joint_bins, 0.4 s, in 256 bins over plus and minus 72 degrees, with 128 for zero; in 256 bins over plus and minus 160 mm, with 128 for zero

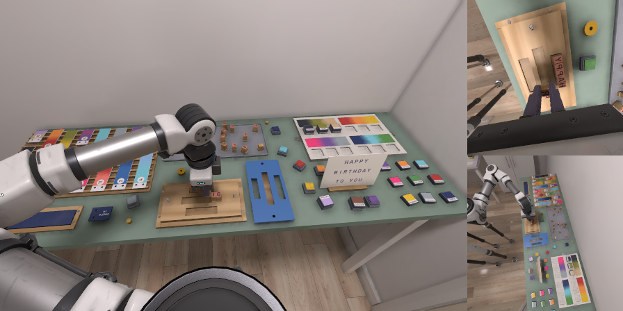R joints -65 99 88 134 82 86 29, 585 -16 72, 0 0 -100, 99 -14 0, 16. Torso joints 581. Base. Head -13 48. Camera 247 -17 571, 65 -15 -74, -22 -98 0

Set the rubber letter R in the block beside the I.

128 127 131 128 131 127 128 21 128 128 128 128 128 128
